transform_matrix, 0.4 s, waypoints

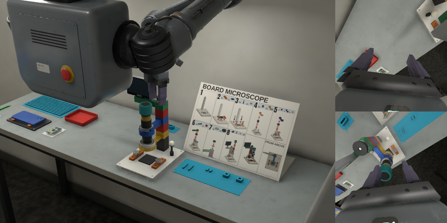R 343 -37 286, 0 0 -100, -43 -90 0, 59. L 454 276 237, 0 0 -100, -83 -56 0, 94. Base. Camera -789 -844 914, 74 50 -44, 55 -83 -2
right matrix: 0.905 -0.426 0.002 0.343 -0.426 -0.905 0.004 -0.037 0.000 -0.005 -1.000 0.286; gripper: 0.059
left matrix: 0.555 -0.832 -0.001 0.454 -0.832 -0.555 -0.003 0.276 0.002 0.003 -1.000 0.237; gripper: 0.094
base: 0.000 0.000 0.000

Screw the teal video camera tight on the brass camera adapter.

right matrix: 0.886 -0.464 -0.002 0.370 -0.464 -0.886 0.004 -0.119 -0.004 -0.002 -1.000 0.256; gripper: 0.093
left matrix: 0.555 -0.832 -0.001 0.454 -0.832 -0.555 -0.003 0.276 0.001 0.002 -1.000 0.237
